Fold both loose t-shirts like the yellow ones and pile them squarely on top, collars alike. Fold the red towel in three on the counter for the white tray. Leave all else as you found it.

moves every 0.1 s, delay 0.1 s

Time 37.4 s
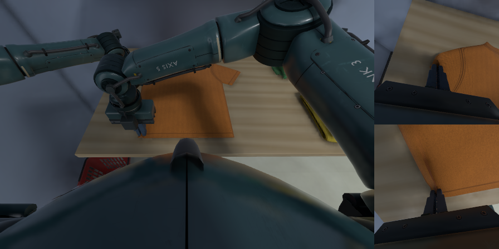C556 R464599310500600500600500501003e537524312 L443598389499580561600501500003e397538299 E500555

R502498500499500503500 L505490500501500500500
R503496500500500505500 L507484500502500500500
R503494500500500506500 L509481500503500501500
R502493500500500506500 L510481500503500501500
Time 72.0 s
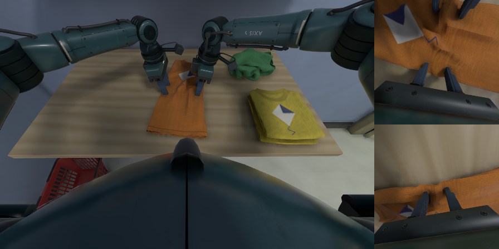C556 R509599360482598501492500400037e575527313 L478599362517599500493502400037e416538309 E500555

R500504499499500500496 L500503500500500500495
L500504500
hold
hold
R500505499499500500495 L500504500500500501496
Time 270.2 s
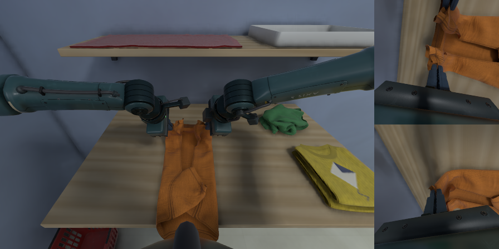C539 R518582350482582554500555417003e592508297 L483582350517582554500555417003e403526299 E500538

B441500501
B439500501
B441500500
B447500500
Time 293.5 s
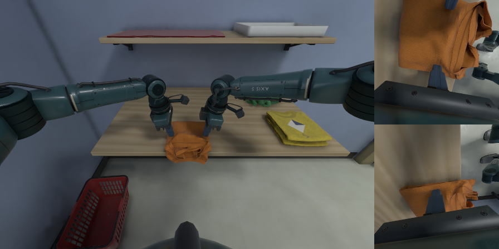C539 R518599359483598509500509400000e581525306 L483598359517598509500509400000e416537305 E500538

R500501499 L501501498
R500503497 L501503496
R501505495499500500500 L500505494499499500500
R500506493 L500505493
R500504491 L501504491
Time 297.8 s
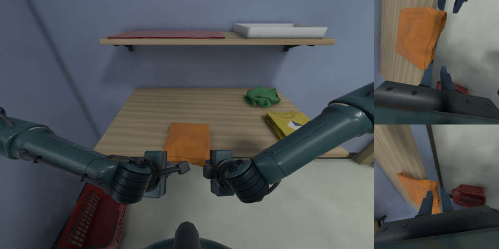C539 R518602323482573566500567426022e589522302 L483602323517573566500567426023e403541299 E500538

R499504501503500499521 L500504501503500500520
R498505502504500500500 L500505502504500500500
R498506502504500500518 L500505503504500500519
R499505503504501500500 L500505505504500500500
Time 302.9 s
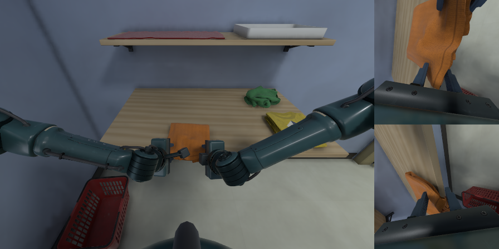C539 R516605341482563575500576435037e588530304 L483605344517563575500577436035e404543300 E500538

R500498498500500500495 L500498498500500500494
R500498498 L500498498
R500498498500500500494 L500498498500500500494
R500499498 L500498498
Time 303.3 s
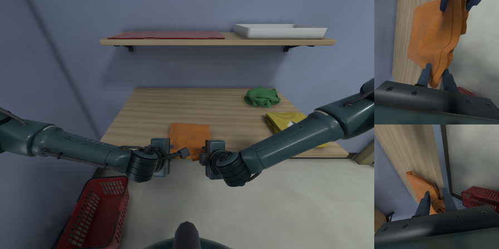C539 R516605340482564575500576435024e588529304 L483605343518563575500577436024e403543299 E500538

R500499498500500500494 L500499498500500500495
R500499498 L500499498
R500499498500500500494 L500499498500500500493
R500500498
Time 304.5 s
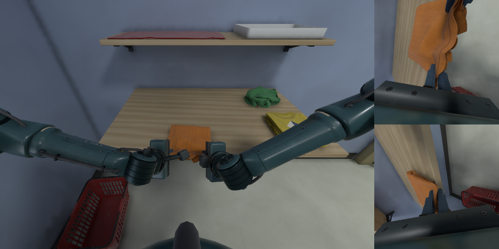C539 R516604338482563575500576436008e588529304 L483604341518563575500577436008e403543299 E500538

hold
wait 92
R500497501 L500497500499500500500
R500494503498500500500 L500494501498500500500
R500489504497500500500 L499490502497500500500
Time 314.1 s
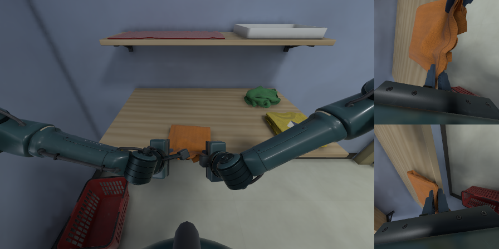C539 R516603338482564575500576435008e589529303 L483603341518564575500576435008e403543299 E500538

R501486506496500500500 L499486502496500501500
R501483506494500500500 L499483502494500501500
R501481506493500500500 L500481501493500500500
R500480505493500500500 L499480501493500500500
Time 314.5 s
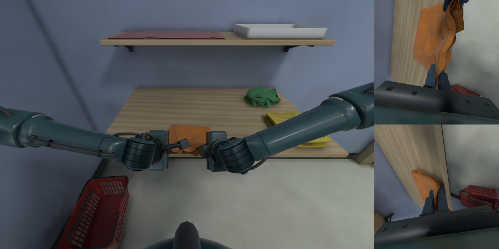C539 R516597340482569570500571430008e590523301 L483597342517569570500571430008e402537299 E500538

R501480503493501500500 L499479500493500500500
R501479501493501500500 L500479500493500500500
R501479500492500500500 L500480500492500500500
R500479499491500500500e501482487 L500479499491500501500
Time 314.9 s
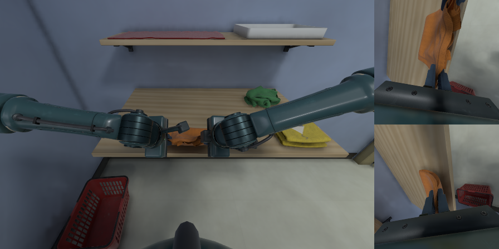C539 R516588341483576563500563423008e592515298 L483588342517576562500563423008e401530297 E500538

R501478498490500500500 L500478497491500501500
R501478495490500500500 L500478496491500500500
R501478495491500500500 L500478496490500500500
R501481494491500499500 L500480495490500500500e502486497
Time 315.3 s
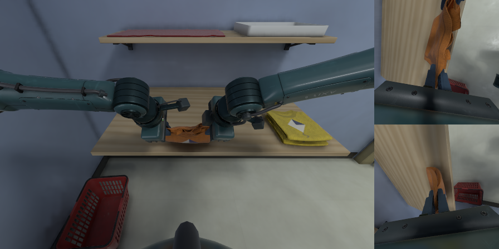C539 R517577340482584551500552415008e594506292 L483577340517584551500552415008e401523295 E500538

R501480494491500500500 L500480494491500500500
R500481492491500500500 L500481492492500500500
R500482490492500500500 L500482491493500500500
R500482488492500500500 L500482488493500501500
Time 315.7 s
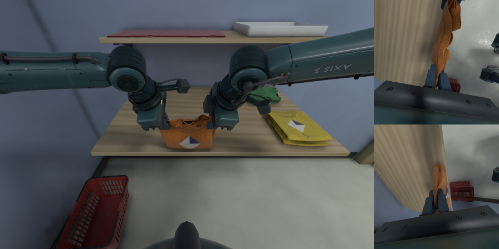C539 R517569337483590540500541409008e595503290 L483569337518590540500540408008e401518294 E500538

R501482486493500500500 L500482486493500501500
R501483484493500500500 L500483483493500500500
R500484481493501500500e501492493 L499484482493499500500
R500486480494501500500e501491492 L499486481494499500500
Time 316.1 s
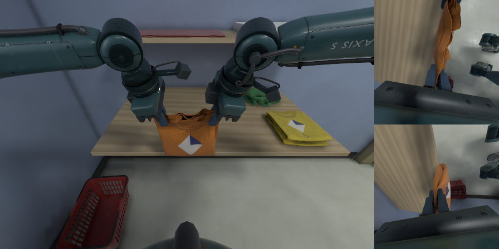C539 R517561331482594530500531405008e596501288 L483561331517594530500531405008e402515293 E500538

R500487480495500500500 L500487480495500500500
R500489480495500500500 L500489480495500500500
R500491480495500500500 L500492480495500501500
R500493479496500500500 L500493479496500501500e499491495
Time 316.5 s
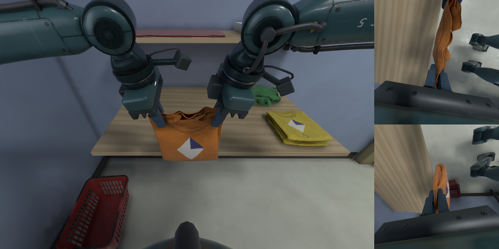C539 R517556322483596524500524403008e597498285 L483556322517596523500523403007e401512291 E500538

R500494478496500500500 L500493478496500500500
R500495479497500500500 L499494480497500500500
R500496482497500500500 L499497483498500500500
R500497487 L500498486498500500500
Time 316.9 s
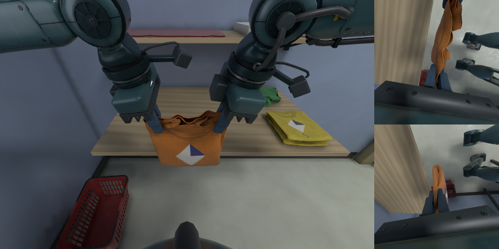C539 R517553313483597519500519402008e598497282 L483553314517597519500519402007e401509289 E500538

R500499491 L500499490
R500500495 L500500495
R500500498499500500500 L500500498
hold
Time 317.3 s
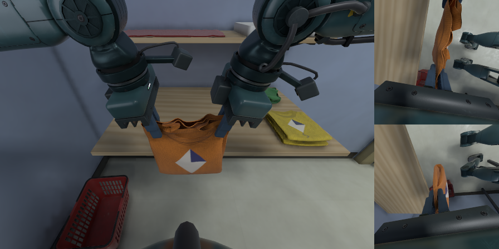C539 R517553310483597518500518402008e599496281 L483553310517597517500518402007e400509289 E500538

hold
hold
B500499500
B501497500
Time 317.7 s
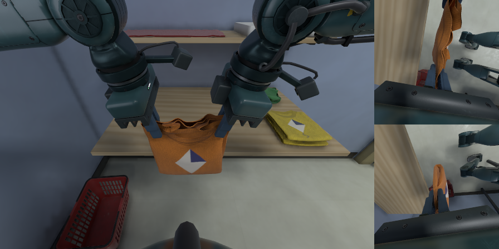C539 R517553310483597517500517402008e599496281 L483552310517597517500518402007e400509289 E500538

B502493500
B503490500
B504487500
B504485500
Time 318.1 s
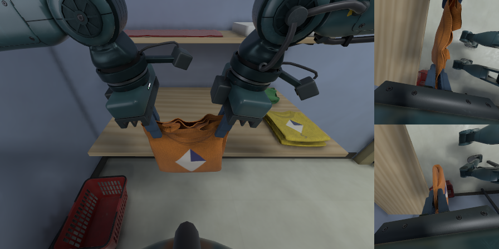C539 R517553310483597517500518402008e598496281 L483552310517597517500518402007e399509289 E500538

B505483500
B506480500
B507477500
B507474501
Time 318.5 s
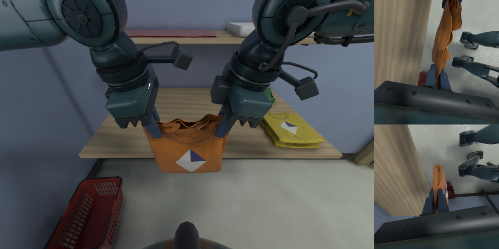C539 R517553310483597517500518402008e598496281 L483553310517597517500517402007e399509288 E500538

B507472501
B508470500
B509468500
B510467500
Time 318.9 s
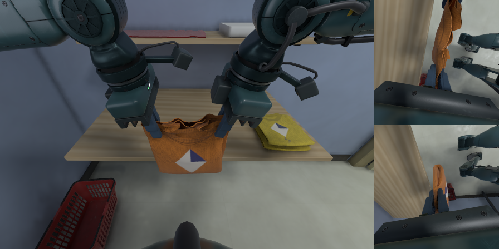C539 R517553310483597517500518402008e597496281 L483552310517597517500518402007e398509288 E500538

B510465500
B510463500
B510463501
B511462501
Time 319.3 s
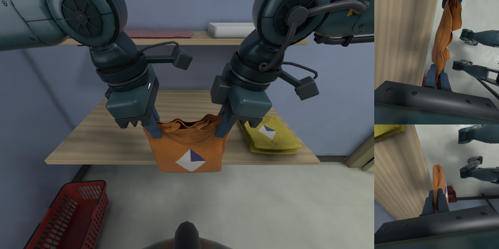C539 R517553310483597517500518402008e597496281 L483552310517597517500517402007e398509288 E500538

B511461500
B512459500
B512459500
B512460500
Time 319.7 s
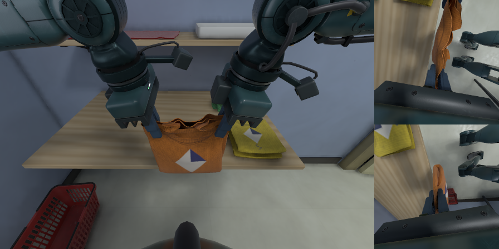C539 R517553310483597517500518402008e597496281 L483552310517597517500518402007e398509288 E500538

B511460500
B511460501
B511461501
B511461500
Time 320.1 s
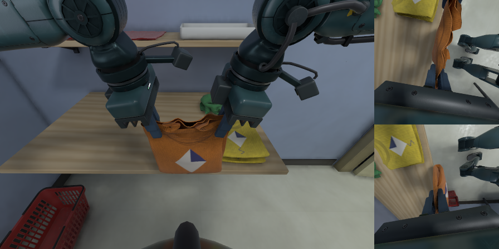C539 R517553310482597517500518402008e597496281 L483552310517597517500517402007e398509288 E500538

B511462500
B510463500
B510465500
B509467500
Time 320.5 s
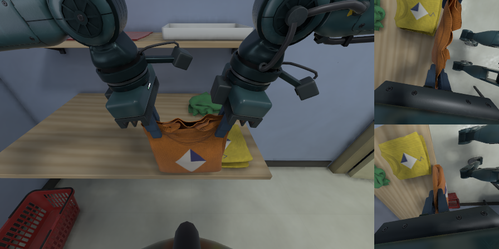C539 R517553310483597517500517402008e597496281 L483553310517597517500517402007e398509288 E500538

B509469501
B508471501
B508472500
B507474500
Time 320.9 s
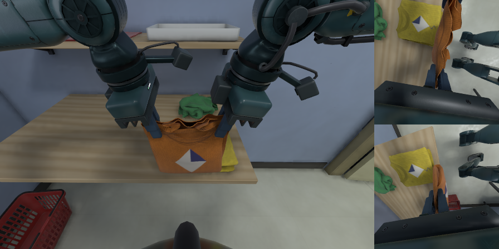C539 R517553310483597517500517402008e598496281 L483553310517597517500517402007e399509288 E500538

B507477500
B506480500
B505483500
B504485500
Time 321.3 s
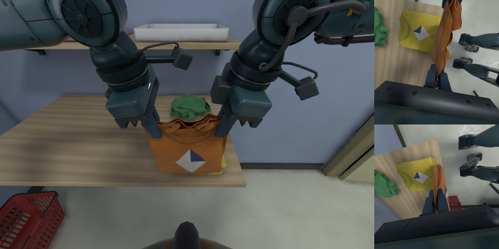C539 R517553310483597517500517402008e598496281 L483553310517597517500517402007e399509288 E500538

B503488500
B503490500
B502493500
hold
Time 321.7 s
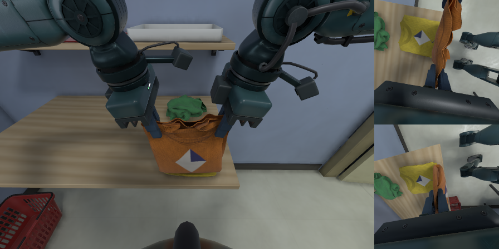C539 R517553310483597517500518402008e599496281 L483552310517597517500518402007e400509289 E500538

hold
hold
hold
hold
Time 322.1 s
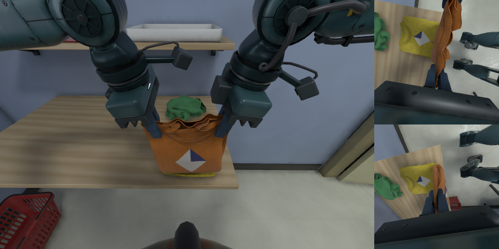C539 R517553310483597517500517402008e599496281 L483552310517597517500517402007e400509289 E500538

hold
R501502502 L501502502
R501504504499500500500 L501504503499500500500
R502507506498500500500 L502507506498501500500
R503508508497500500500 L502509508497501500500
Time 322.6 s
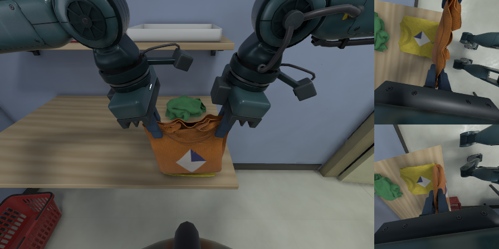C539 R517554311483597517500517401008e599497282 L484554311517597516500517401007e400509289 E500538

R503508511496501500500 L502508511497500500500
R502506513496501500500 L502506513496500500500
R501505515496500500500 L501504515496500500500
R501504516496500500500 L501504516496500500500
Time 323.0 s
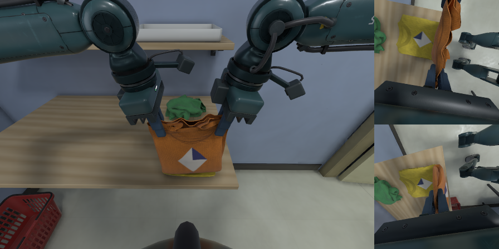C539 R518557316483598511499511401008e599499284 L484557316517598511499511401007e402512292 E500538

R500504516496500500500 L501504516496500500500
R500503516496500500500 L500503517496500500500
R501504516496500500500 L500503516496500500500
R501505516496500500500 L500505515496500500500
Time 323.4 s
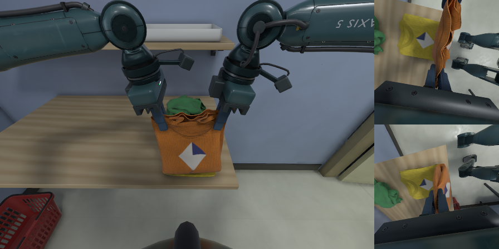C539 R518558323483598505499505400008e596502288 L485558323517598505499505400007e405514295 E500538

R500506515495500500500 L500506515496500500500
R500507515496500500500 L500507516496500500500e507503505
R500507515496500500500 L500507516496500500500
R501508514496500500500 L501507515496500500500
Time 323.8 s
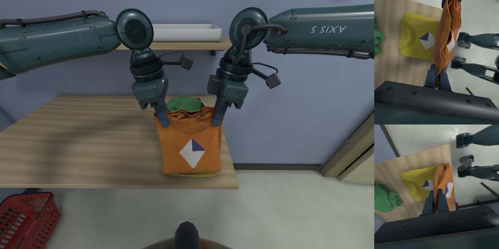C539 R518561329482598499499499400008e593505292 L485561329517598499499499400007e408517297 E500538

R501509514496500500500 L500508514496500500500
R500509514496500500500e491504507 L500509513496500501500
R500509514496500500500 L500509513496500501500
R500509513496500500500 L500510514496500500500
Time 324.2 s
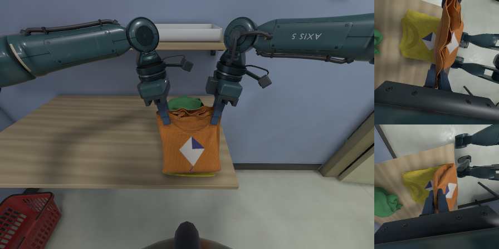C539 R518565335482598493499493400008e590508296 L485565335517598492499492400007e411519300 E500538

R501511512496500500500 L500510514497500500500
R500511512497500500500 L500511512497500500500
R500512512497500500500 L500511512497500500500
R500512512496500500500 L500512512496499500500
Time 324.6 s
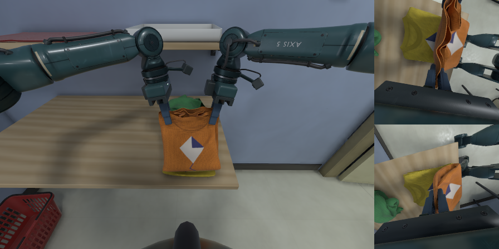C539 R518569341482598488500487401008e586512299 L485569341517598487499487401007e415522303 E500538

R500512511496500500500 L501513512496499500500
R501513511496500500500 L500513511497500500500
R501513510497500500500 L500513510497501500500
R500514510497500500500 L500513510497500500500
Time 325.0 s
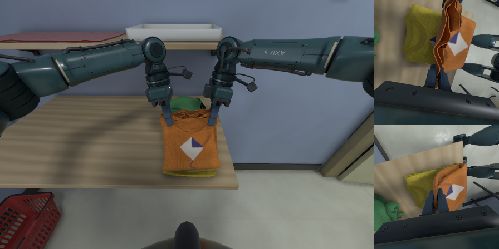C539 R519575345482597482500481402008e582516303 L485574346517597482499482402007e419526305 E500538

R500514509497500500500 L500514509497500500500e510505504
R500514509497500500500 L500514509497500500500
R500514508497500500500 L500514509497500500500
R500514507497500500500 L500515508497500501500
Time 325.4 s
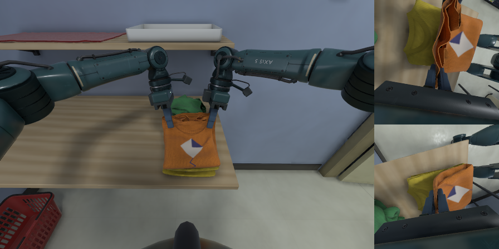C539 R519581350482596478500477403008e578521306 L485580350517596477499477403007e424529307 E500538

R500514506497500500500 L500514506498500501500
R500512505498500500500 L500512505498500500500
R500509504498500500500 L500509504
R501506503 L500506503499500500500
